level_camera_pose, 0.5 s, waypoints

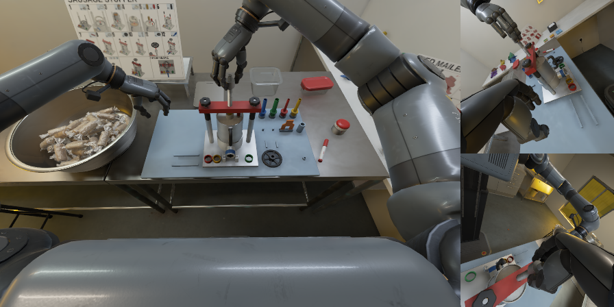R 0 314 450, 0 100 1, -84 1 -54, 25, tips 17 26 124, 25 67 125, 6 67 124, -13 40 67. L -262 421 428, 0 100 0, -95 0 -32, 42, tips 17 -17 123, 26 -77 124, 6 -76 124, -13 -41 66. Base. Head 0 58. Camera 654, 0 85 52, 100 0 0
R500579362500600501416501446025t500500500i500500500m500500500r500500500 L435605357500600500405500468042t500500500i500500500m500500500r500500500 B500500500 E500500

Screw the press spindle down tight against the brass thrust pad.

R500579362501600501403501526007t503519495i499490498m500491498r500500497 L434605357500600500405500468042r500500499
